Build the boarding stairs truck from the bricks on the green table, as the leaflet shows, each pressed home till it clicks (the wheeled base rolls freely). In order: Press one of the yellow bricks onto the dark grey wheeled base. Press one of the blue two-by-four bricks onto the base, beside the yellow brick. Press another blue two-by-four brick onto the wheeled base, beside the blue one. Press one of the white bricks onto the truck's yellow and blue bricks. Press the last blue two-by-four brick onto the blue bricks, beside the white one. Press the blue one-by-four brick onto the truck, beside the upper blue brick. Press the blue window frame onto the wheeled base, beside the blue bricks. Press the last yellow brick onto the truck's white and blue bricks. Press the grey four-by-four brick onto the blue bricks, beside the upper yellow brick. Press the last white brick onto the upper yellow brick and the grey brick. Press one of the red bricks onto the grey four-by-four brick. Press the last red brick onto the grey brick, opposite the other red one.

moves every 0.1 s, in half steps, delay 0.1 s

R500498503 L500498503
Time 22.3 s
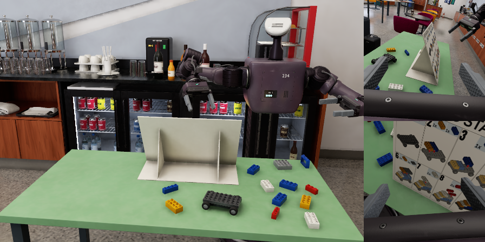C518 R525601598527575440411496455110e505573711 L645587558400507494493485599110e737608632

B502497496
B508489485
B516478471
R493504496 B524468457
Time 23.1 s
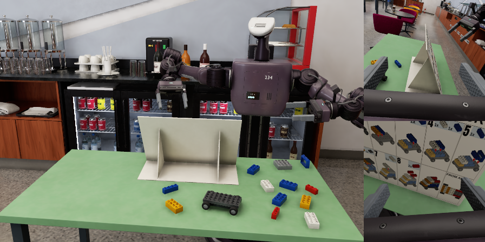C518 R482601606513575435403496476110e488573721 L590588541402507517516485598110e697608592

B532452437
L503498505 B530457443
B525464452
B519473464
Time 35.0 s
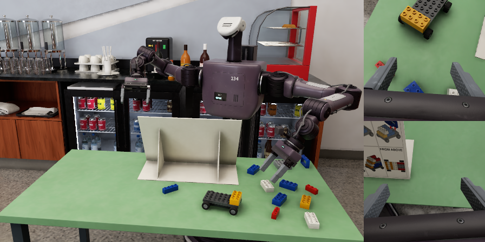C518 R445601623499575434400496497110e475573734 L583639514441579484475501597083e676578579

L598512557501450498500
L594518565503450497500
L588522570503452497500e533456615
L574528571504456498500
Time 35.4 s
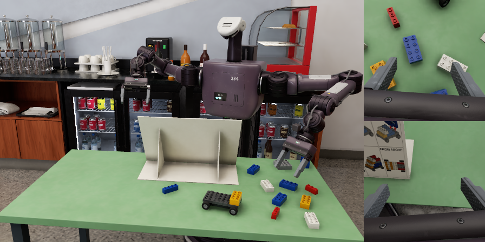C518 R445601623499575434400496497110e475573734 L601642526451580467444501583083e685569598

L555528568503460500500
L539528563501468498500
L525524552501478498500
L513524534501488498500
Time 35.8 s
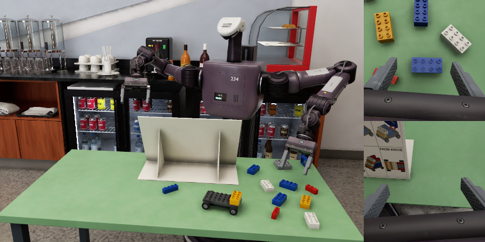C518 R444601623499575434400496497110e474573734 L613649541463581455423500563083e687560620

L505522519501494498500
L501514508
hold
hold
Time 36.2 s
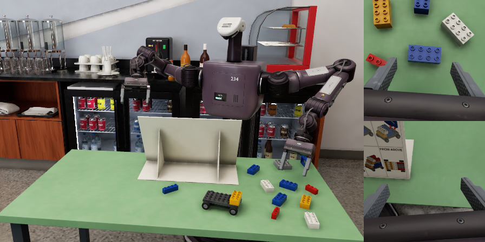C518 R444601623499575434400496497110e474573734 L613652543465582455421500561083e687559620

hold
L494510495
L489524488
L486532483500502500500
L487534481
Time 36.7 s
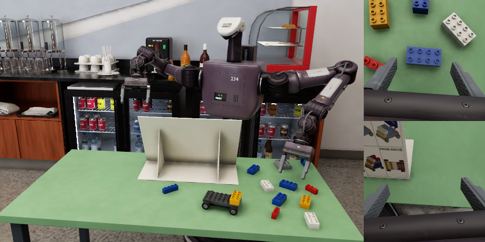C518 R444601623499575434400496497110e474574734 L611657541465582455421500562083e687562613

L487530484
L489524485
L492518491
L495512496
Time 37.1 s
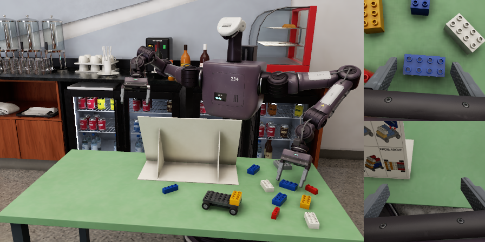C518 R444601623499575434400496497110e474574734 L608663538465582455421500562083e687566606

L498506499
hold
hold
L500498500499500502469
hold
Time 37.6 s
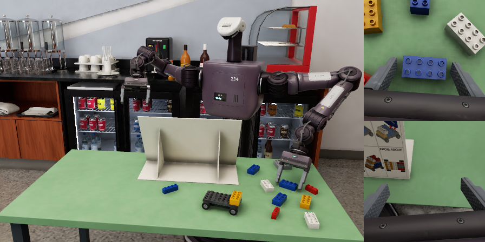C518 R444601623499575434400496497110e474574734 L608664537465582455421500562083e687566605

L502498501500500500500
hold
hold
hold
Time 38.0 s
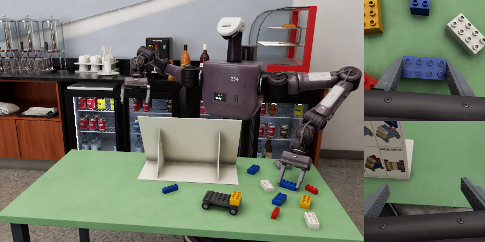C518 R444601623499575434400496497110e474574734 L608664537464582455421500562063e687566605

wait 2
L502482501
L497462500500502500500e503498518
L482448493500512500500e502506510
L461442481500524500500
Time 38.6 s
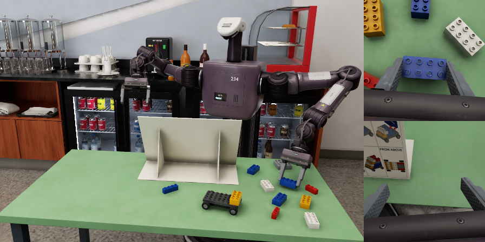C518 R444601623499575434400496497110e474573734 L608660537464582455422500562063e687566607

L437444469500536500500
L416450460500546500500
L406458454500552500500
L400466452500554500500
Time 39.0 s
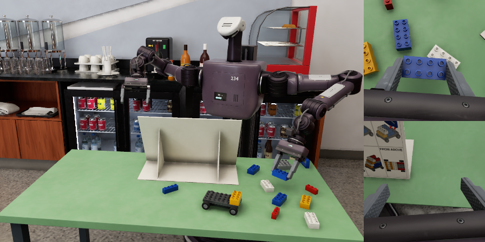C518 R444601623499575434400496497110e475573734 L592647529452582468444500583063e683573592

L398470450500554500500
L397476452500552500500
L397482452499552502500e404528393
L399488453499550502500e391516400
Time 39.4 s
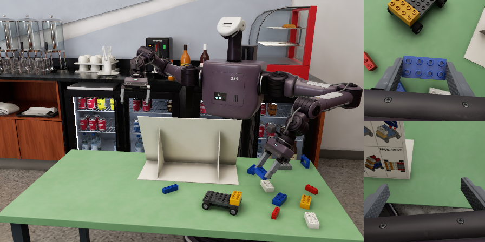C518 R444601623499575434400496497110e475573734 L570641518443582490482499598063e666581567

L407494455498546499500e385504416
L416502460498542499500
L428508464497536500500
L440514472499530502500
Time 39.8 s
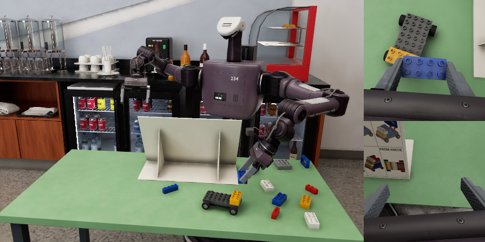C518 R444601623499575434400496497110e475573734 L550641508443582510517500599063e642581551

L457520477500524500500
L470524483498516499500
L482522490497508500500
L494520498
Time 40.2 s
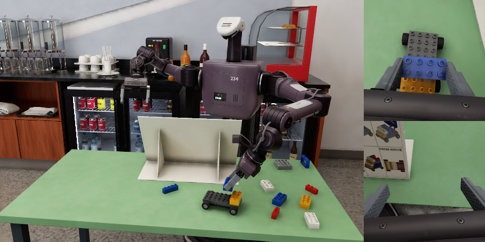C518 R444601623499575434400496497110e475573734 L541645503446582519533500595063e627581547

L500512500500500500500
hold
hold
hold
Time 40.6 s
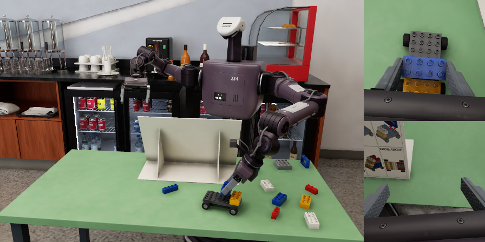C518 R444601623499575434400496497110e475573734 L540648503446582519533500594063e626581547

L504504501
L504510501502502501500
L503518503
L500522503
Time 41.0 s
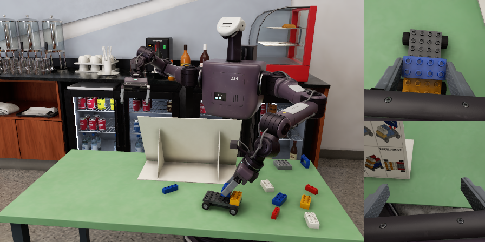C518 R444601623499575434400496497110e475573734 L541650503446582520534500594063e626582547

L503520500
L506516499
L504510501
L502506501
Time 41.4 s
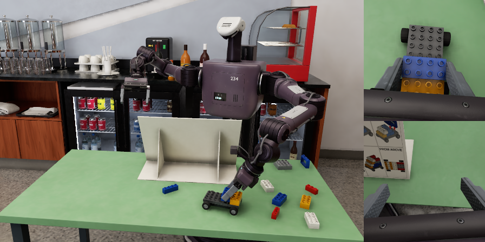C518 R444601623499575434400496497110e475573734 L541654503446582520534500594063e625584547

L502504501
L500504503
L503506503
L503510503
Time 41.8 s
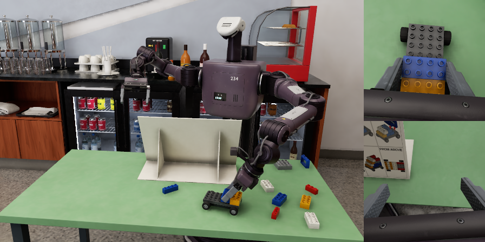C518 R444601623499575434400496497110e475573734 L541655502445581520534500594063e625584547

L503514503500502497500
L503518503
L504522501
L507528501
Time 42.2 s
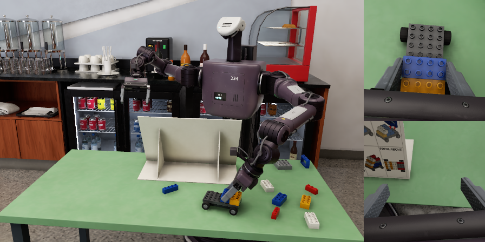C518 R444601624499575434400496497110e475573734 L540655503445581520534500594063e624584547

L507532501499500494500
L507532501
L507530501
hold
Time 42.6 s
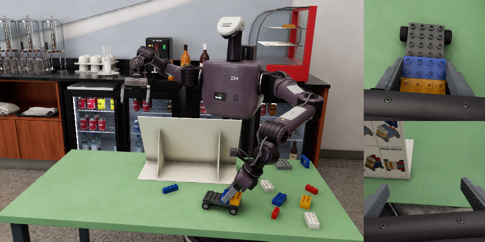C518 R444601624499575434400496497110e475573734 L541655503446582520534500594063e624584547

hold
L506516502500500497500
L504502501501500498515
L503500503
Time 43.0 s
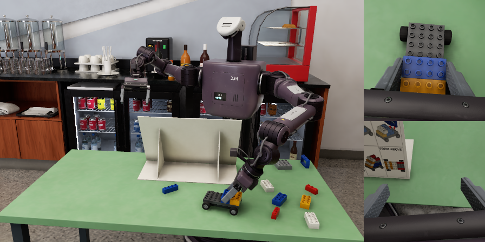C518 R444601623499575434400496497110e475573734 L541655502446582520534499594063e624584547

hold
hold
hold
hold
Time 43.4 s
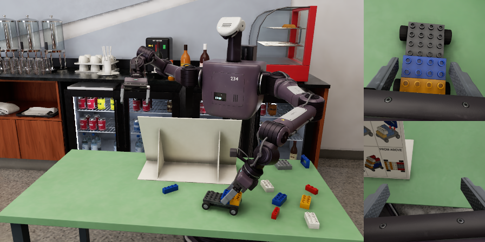C518 R444601623499575434400496497110e475573734 L541656503446582520534499594078e624584547

L502494501
L502480501499500502500
L505462504499502502505
L516448518
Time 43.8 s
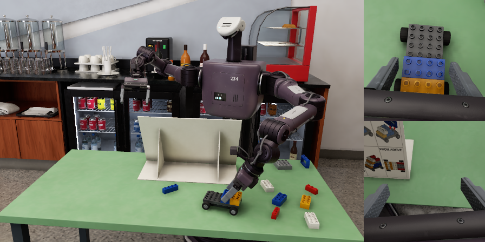C518 R444601623499575434400496497110e475573734 L541652503446582520534500594078e626583547

L532440537500504500500
L556450564500508500500e581474518
L572464585500512500500
L582480599500514500500
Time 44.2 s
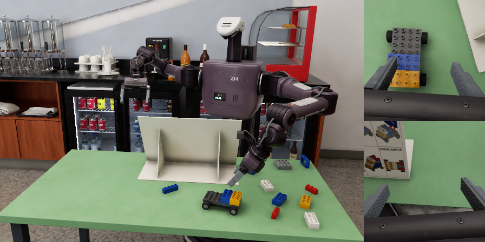C518 R444601623499575434400496497110e475573734 L552641515447582522539500592083e643578551

L585490601500514500500
L584500603501514498500
L583504604501514498500
L580510607501514498500
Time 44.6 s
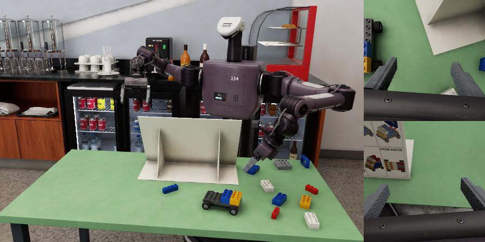C518 R444601623499575434400496497110e475573734 L569640538450583527548500588083e664578564

L576516606502514501500
L568524600502514501500
L559528592501512498500
L542530578501510498500
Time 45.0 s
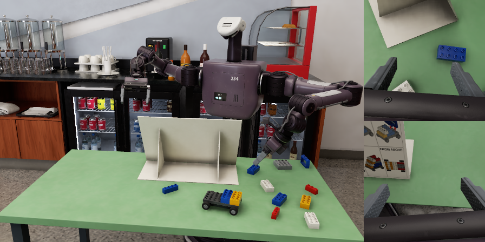C518 R444601623499575434400496497110e475573734 L584645560453583532556500583083e677577580

L526532560500506500500
L511530543500504500500
L500524526
L498514512
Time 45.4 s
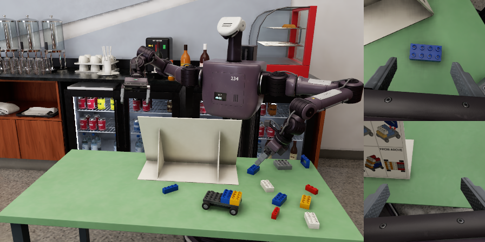C518 R444601623499575434400496497110e475573734 L587651569454583533559500581083e680576585

hold
L502500501
hold
L499502502
L493512505
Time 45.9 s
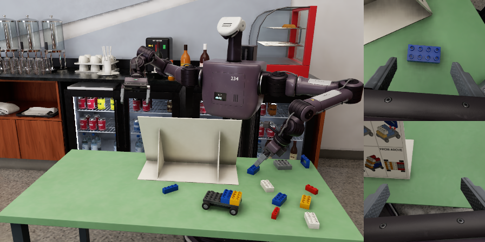C518 R444601623499575434400496497110e475573734 L587652570455583533559500581083e680576585

L488522511
L483530514
L482534516
L483532514
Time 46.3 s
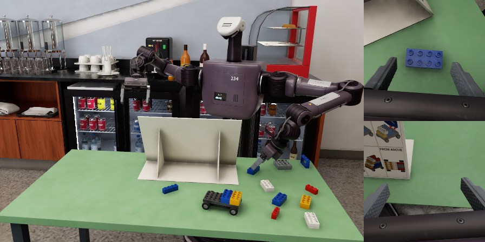C518 R444601623499575434400496497110e475573734 L583659572455583533559500581083e678578582

L485524511500498500500
L491518508
L495514506500500500500
L498506506
